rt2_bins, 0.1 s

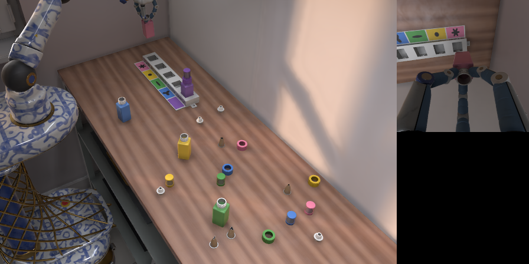R 646 197 252, 11 14 -98, 56 81 18, 21, tips 0 -17 145, 17 10 146, -17 10 146. Base. Camera -34 -1314 1110, 39 62 -69, 85 -53 1

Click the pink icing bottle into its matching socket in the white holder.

0 128 128 109 128 128 128 244 128 128 128 128 128 128 128 128 128 128 128 128
